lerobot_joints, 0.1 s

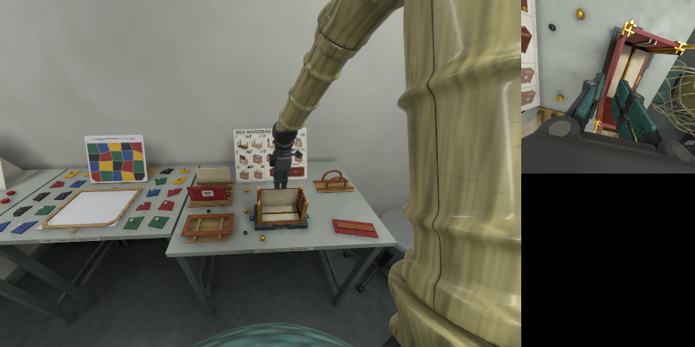R joints 152 4 -1 115 -6 -36 104, 666 -253 176, 1 0 -100, -98 21 -1, 24. Torso joints 605. Base. Camera 134 -23 648, 78 -21 -59, -26 -97 0
{"j1.pos": 151.6, "j2.pos": 4.1, "j3.pos": -0.7, "j4.pos": 115.1, "j5.pos": -5.6, "j6.pos": -35.7, "j7.pos": 104.0, "grip.pos": 21, "t1.pos": 604.8, "forward.pos": 0.0, "left.pos": 0.0, "turn_left.pos": 0.0}

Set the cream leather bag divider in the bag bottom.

{"j1.pos": 151.6, "j2.pos": 3.1, "j3.pos": 0.8, "j4.pos": 111.9, "j5.pos": -4.7, "j6.pos": -39.5, "j7.pos": 104.9, "grip.pos": 21, "t1.pos": 605.1, "forward.pos": 0.1, "left.pos": 0.0, "turn_left.pos": 0.0}
